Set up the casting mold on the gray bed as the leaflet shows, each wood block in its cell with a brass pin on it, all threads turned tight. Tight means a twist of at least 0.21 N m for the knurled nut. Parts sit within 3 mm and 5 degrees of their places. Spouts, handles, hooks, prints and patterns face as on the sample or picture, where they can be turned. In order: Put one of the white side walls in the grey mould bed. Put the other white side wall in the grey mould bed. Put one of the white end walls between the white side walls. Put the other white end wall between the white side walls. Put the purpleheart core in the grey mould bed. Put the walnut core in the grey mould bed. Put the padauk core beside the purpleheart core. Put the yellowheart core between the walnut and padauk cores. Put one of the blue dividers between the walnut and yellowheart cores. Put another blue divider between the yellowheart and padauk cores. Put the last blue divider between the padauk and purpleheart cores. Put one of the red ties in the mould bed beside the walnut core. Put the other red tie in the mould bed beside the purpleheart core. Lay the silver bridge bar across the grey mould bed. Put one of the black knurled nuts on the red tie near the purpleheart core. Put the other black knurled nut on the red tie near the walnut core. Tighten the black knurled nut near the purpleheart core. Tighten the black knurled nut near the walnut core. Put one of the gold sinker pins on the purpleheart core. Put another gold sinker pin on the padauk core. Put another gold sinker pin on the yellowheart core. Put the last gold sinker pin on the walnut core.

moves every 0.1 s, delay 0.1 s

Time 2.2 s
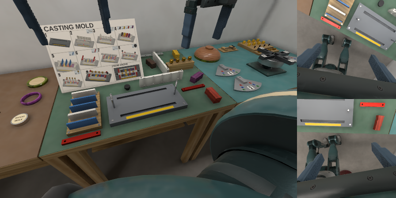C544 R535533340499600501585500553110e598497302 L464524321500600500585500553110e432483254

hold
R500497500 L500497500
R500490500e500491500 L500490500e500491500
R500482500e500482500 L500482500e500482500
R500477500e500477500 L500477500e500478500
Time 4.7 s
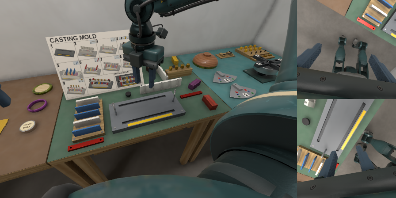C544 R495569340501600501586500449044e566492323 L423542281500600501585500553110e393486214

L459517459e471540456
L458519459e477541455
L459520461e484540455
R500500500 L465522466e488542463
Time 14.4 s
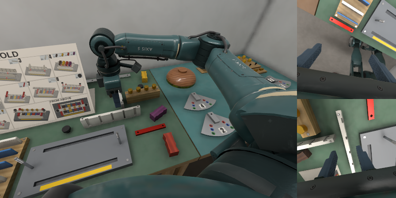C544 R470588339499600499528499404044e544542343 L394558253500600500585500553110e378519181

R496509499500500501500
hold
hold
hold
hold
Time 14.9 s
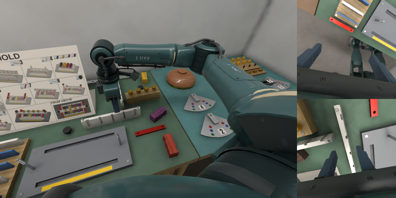C544 R468595339499600499528499404044e543546343 L394560253500600500585499553110e377520180

R500507500
R500516499
R500524498501499499500
R499528498
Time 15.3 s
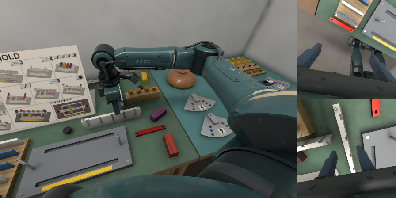C544 R468600339499600499528499404044e543548343 L394560253500600500585499553110e377520180

R499525499
R500520500
R500510501
hold
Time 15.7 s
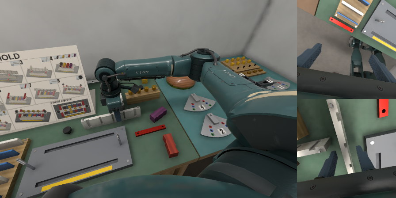C544 R468610339500600500529500404044e542552342 L394560253500600500585499553110e377520180

R500500500
R500500500500500500460
R500500500500500500460
R500500500500500500460
R500500500500500500466
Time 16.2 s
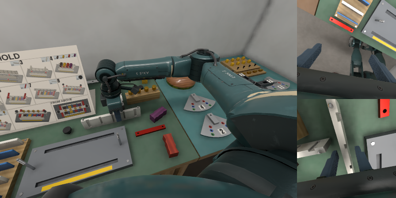C544 R468610339500600500529500404034e542553342 L394560253500600500585499553110e377520180

hold
hold
hold
hold
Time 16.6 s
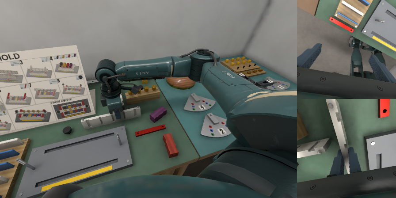C544 R468610339500600500529500404011e542553342 L394560253500600500585499553110e377520180

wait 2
R498493498
R495487494
R485481484
R475478472
R467479463
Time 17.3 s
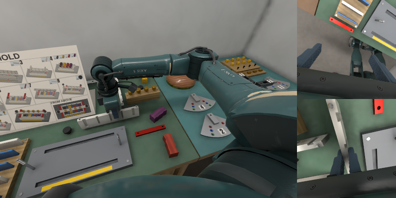C544 R465605336500600500529500404011e539551342 L394560253500600500585500553110e377520180

R463485457
R463492458
R468500464500500501500
R479507476
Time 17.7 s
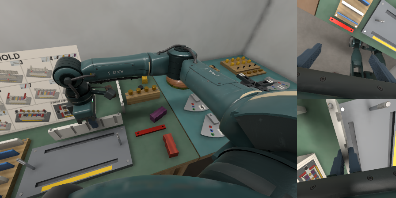C544 R450599319500600500529500404011e521549339 L394560253500600500585500553110e377520180

R490511489
R497507497
R499502499
hold
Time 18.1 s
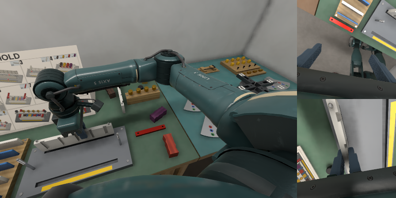C544 R444602312500600500529500404011e515551336 L394560253500600500585500553110e377520180

hold
R499502500499500502500
R498505500499500503500
R499507500499500502500
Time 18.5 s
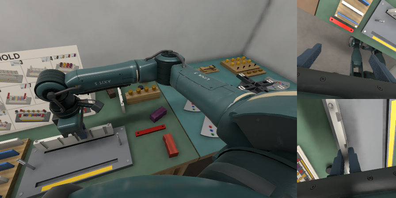C544 R443603312498600499529500404011e515551336 L394560253500600500585499553110e377520180

R501507500
R502505501500500499500
R502504501501500498500
R500505500
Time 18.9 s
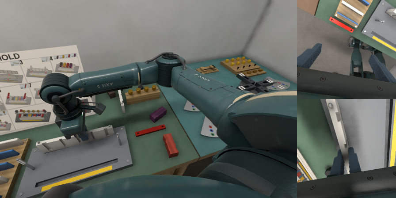C544 R444605312498600499529499404011e516553336 L394560253500600500585499553110e377520180

R500506500500500498500
R500503500500500499500
R500502500
hold
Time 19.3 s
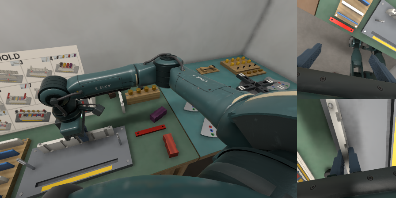C544 R443607312500600499529499404011e514553335 L394560253500600500585499553110e377520180

hold
R500502500500500500517
hold
R500501500
hold
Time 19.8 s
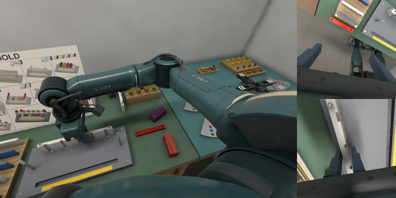C544 R443607312500600500529500404025e514553335 L394560253500600500585499553110e377520180

hold
hold
R500492500
R500483500
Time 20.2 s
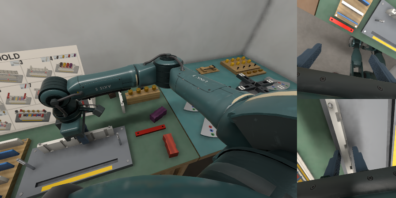C544 R443607312500600500529500404028e514553335 L394560253500600500585499553110e377520180

R501472502500501500500
R502466505500503500500
R505472515500511500500
R509483527500521500492
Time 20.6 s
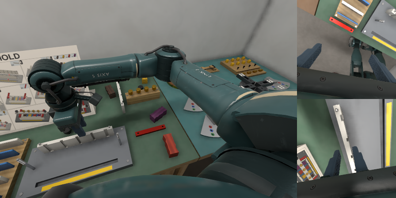C544 R444595314500600500525500403028e515548336 L394560253500600500585499553110e377520180

R514492541500530500500
R517496549500536500500
R519497553500540500500
R519497553501540499500
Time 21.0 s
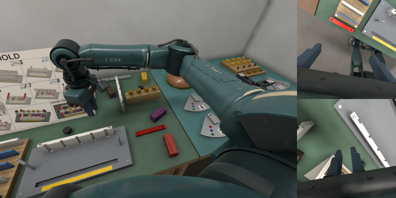C544 R449591329499600500485499401020e523546340 L394560253500600500585499553110e377520180

R519497553501540499500
R519497553501540500500
R519497552501539500500
R517498550501538500500
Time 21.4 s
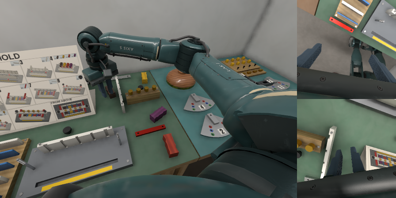C544 R459590355500600500426500433020e531545342 L394560253500600500585499553110e377520180

R514503542501532500500
R511508531500523500500
R507513517500513500500
R502515507501505500500
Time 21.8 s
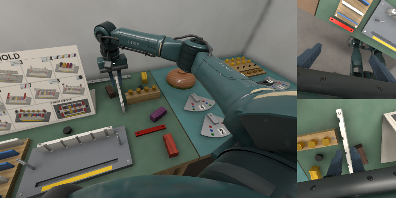C544 R465592371500600500405500469020e533544342 L394560253500600500585499553110e377520180

R500510501
hold
R500501500
hold
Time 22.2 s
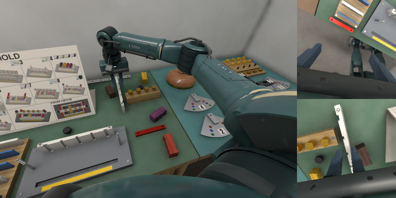C544 R465595372500600501404500471020e534546342 L394560253500600500585499553110e377520180

R500501500
R499507500
R499515500
R498524500499500501500
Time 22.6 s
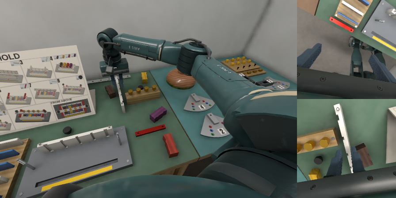C544 R465596372500600501404500471020e533547342 L394560253500600500585499553110e377520180

R499529500
R500526500
R500520500
R500510500
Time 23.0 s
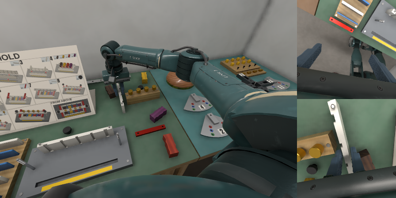C544 R465608372499600500404499471020e533552341 L394560253500600500585500553110e377520180

R500504500
R500500500
R500500500500500500480
hold
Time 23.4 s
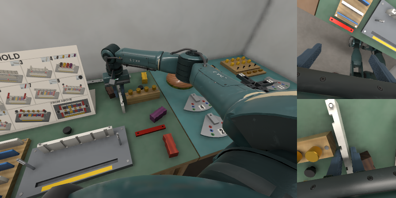C544 R465610372499600500404499471019e533553341 L394560253500600500585499553110e377520180

hold
hold
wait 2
R500493500
R500484499
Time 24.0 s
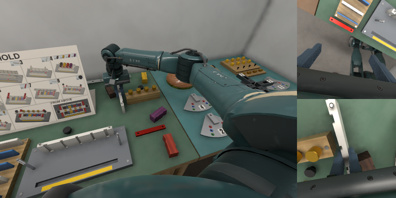C544 R465610372499600500404499471011e533553341 L394560253500600500585499553110e377520180

R500470497500499499500
R501459491500497498500
R503455479499492497500
R505458466497487496500
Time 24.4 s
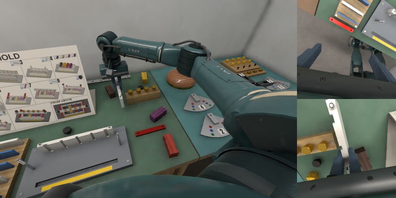C544 R465596369501600500405501468011e533548342 L394560253500600500585499553110e377520180

R505468453495481495500
R505477444495477494500e502479501 Le501500500
R504484440494474494500e499471499
R502487439494473495500e496474498
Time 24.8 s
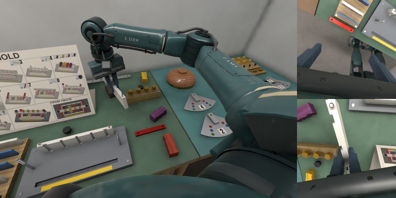C544 R467583348509599495419505441011e535539342 L394559253500600500585500553110e378519180

R498493438493472497500e489483497
R495498438493470498500e482491496
R490503438494468500500
R486504439495466503500
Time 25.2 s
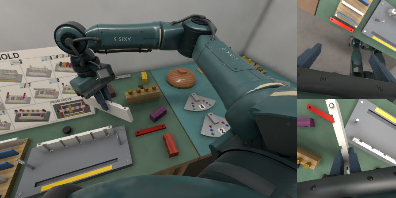C544 R466580322516598492452501412011e531531341 L394559253500600500585500553110e378519180

R482508442497465506500
R478512444498465509500
R476518451500467511500
R477524461501472511500
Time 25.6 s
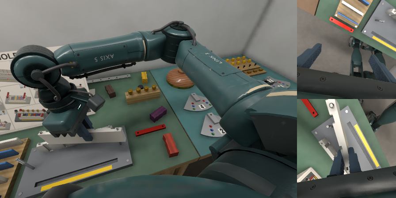C544 R457585297510599496502496400011e518534338 L394559253500600500585500553110e378519180

R484531474501480508500
R491535485501489504500
R496529493500495502500
R498519498
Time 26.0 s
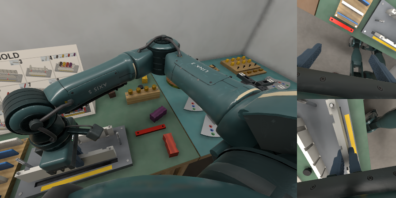C544 R451598287501600500528500404011e509540334 L394559253500600500585500553110e378519180

R500509501
R500503501
hold
hold
R500502500500500502500
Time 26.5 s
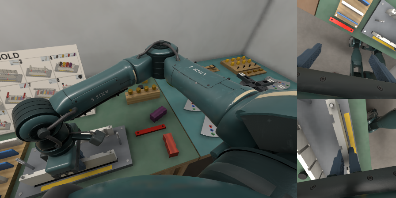C544 R451602287500600500529500404011e509543334 L394559253500600500585499553110e378519180

R500504499499500504500
R501506499
R501507501
R502506501
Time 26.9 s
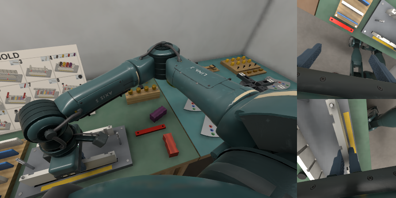C544 R451604287497600499529500404011e510545335 L394559253500600500585499553110e378519180

R502504500501500498500
R501505500
R500506499
R500504500500500499500
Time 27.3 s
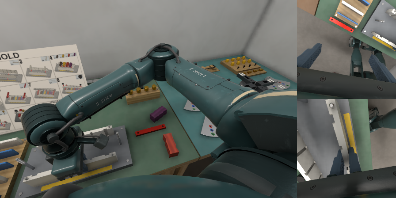C544 R451606287498600500529500404011e510546334 L394559253500600500585499553110e378519180

hold
hold
hold
R500501500500500501517
hold
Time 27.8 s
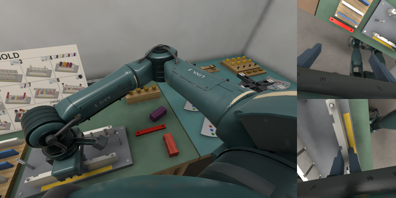C544 R451607287500600500529500404011e509546334 L394559253500600500585499553110e378519180

hold
hold
hold
hold
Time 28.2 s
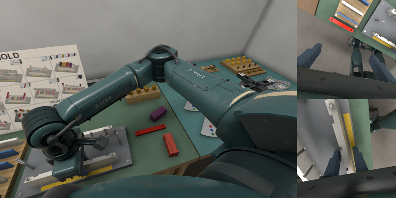C544 R451607287499600500529500404028e509546334 L394559253500600500585499553110e378519180

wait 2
R500492500 L499504502500496500460
R501483500 L497508506500491500460
R502467502 L494515511500482500460
R505455504 L491522515500475500460
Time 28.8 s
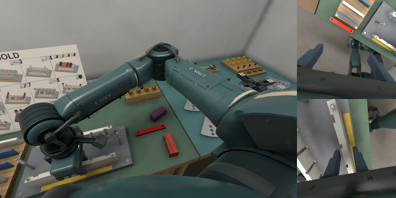C544 R451605287499600500529500404028e510544334 L394560253500600500582499557103e377519181

R515449510500500499500 L489527518500469500460e495504515
R527450518 L488530521500465500460
R539460526 L488531523500464500460
R547471531 L488531522500463500468e494507520
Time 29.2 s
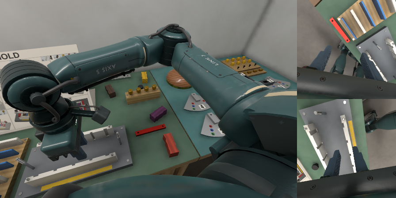C544 R456585290499600500529500404028e517534337 L390570260500600500554500584067e376519188

R551477533 L488533522500463500500e495506523
R552479534 L488535521500464500500e496505523
R553481535 L489534518500469501500e496509521
R553482535 L492532514500476501500e496512516
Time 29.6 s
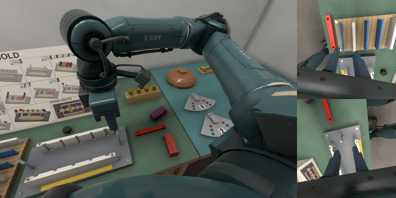C544 R479571305499600500529500404028e543530342 L384586271501600500495500600030e373521197

R553481535 L495525509501485500500
R553481534 L498516504501493500500
R553481535e557502479 L499508501
R553482535e552503476
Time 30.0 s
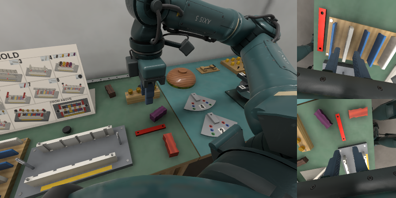C544 R499564318498600500529500404028e571531338 L381597275500600500471500596030e372525202

R549487532e544506476
R543495527e535505477
R529504519e524506483
R514509510
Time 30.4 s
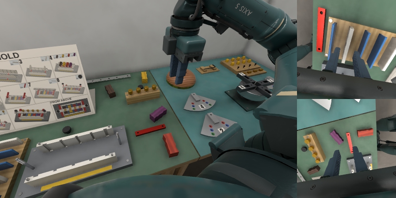C544 R522557333498600500529500404028e591533328 L381598275500600500470500595030e372525203

R504508504
hold
R500501500500501499500
hold
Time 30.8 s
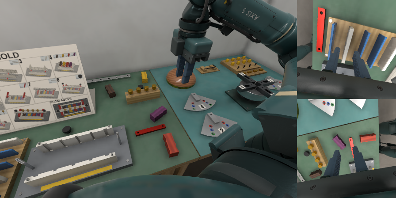C544 R526560335498600500529500404028e595534325 L381598275500600500470500595030e372525203

hold
L500505500
L500511501
R500500500 L499518501
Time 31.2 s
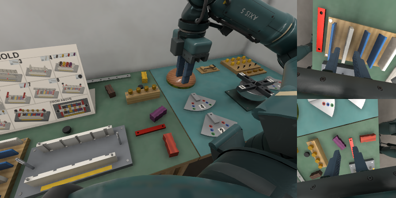C544 R526560335499600500528500404028e594534325 L381598275500600500470500595030e372526203

L499522500500500501500
L500520500
L500514500500500500500
L500507500
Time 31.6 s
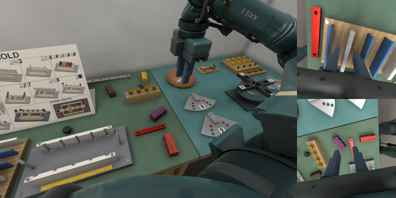C544 R526560335499600500528500404028e594534325 L381607276499600500470500595030e372528205

hold
hold
L500500500500500500469
hold
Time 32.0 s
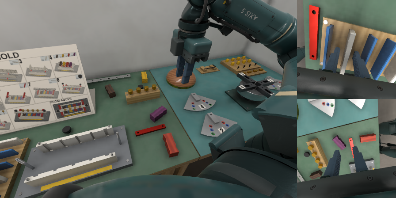C544 R526560335499600500528500404028e594534325 L381609276499600500470500595030e372529205

hold
hold
hold
hold
